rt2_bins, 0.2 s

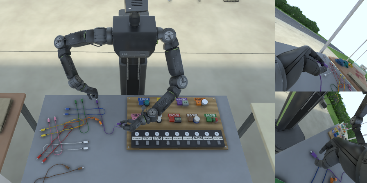R 262 -290 49, 25 6 -97, -23 97 0, 12, tips 12 22 104, 12 57 105, 6 36 62, -9 33 55, -18 33 50. L 551 -92 177, -22 -96 -17, -97 24 -7, 3, tips 12 -27 104, 13 -48 105, 6 -38 53, -9 -36 47, -18 -35 43. Base. Camera 1263 -53 1436, -61 4 -79, 4 100 3

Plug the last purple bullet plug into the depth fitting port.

0 127 135 121 128 130 133 217 128 128 128 128 128 128 128 128 128 128 128 128 128 128 128 128 128 128 128 128 128 255 128 128 128 128 128 128 128 128 128 128 128 128 128 128 128 128 128 128
